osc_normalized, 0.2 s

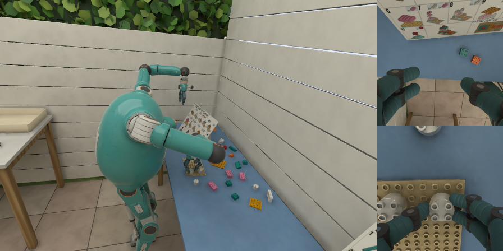R 322 -13 31, -2 1 -100, -100 4 2, 23, tips 0 -20 145, 12 19 146, -12 20 146. L 338 468 334, 0 0 -100, 0 -100 0, 50, tips 0 34 146, 12 -33 147, -12 -33 147. Base. Camera -15 -989 827, 25 87 -42, 97 -24 9

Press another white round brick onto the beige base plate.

[-0.003, -0.004, -0.027, 0.000, 0.000, 0.000, 0.88, 0.000, 0.026, -0.007, 0.000, -0.016, -0.003, 0.000, -0.020, -0.003, 0.000, 0.000, 0.000, 0.000, 0.000, 0.000, 0.20, 0.000, 0.000, 0.000, 0.000, 0.000, 0.000, 0.000, 0.000, 0.000, 0.000, 0.000, 0.000]
